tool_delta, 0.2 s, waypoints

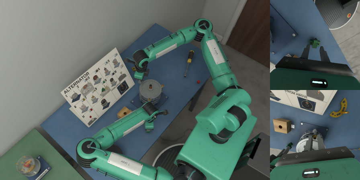R 12 1140 728, 0 100 0, 30 0 95, 18. L 51 1247 476, -1 100 -1, 4 -1 -100, 36. Camera 1306, -2 87 50, 100 2 0

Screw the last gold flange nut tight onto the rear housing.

R500500500500500500482 L500500500
